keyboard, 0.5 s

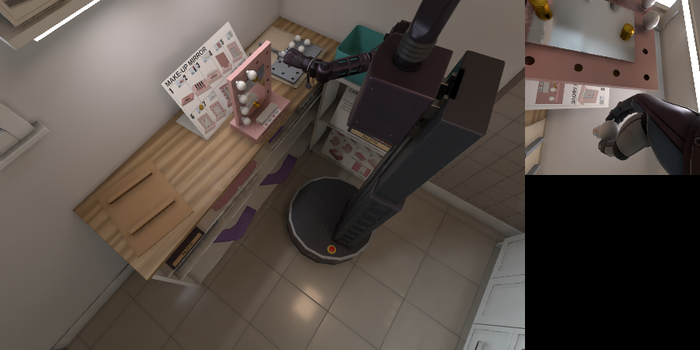R 61 819 952, -37 37 85, -85 -50 -15, 27, tips 13 20 104, 20 59 105, 6 60 105, -9 36 47, -18 35 43. Base. Camera 1817, -3 90 43, 100 4 0

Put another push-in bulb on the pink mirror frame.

> a10 r37 s84 i17 q7 j10 x15
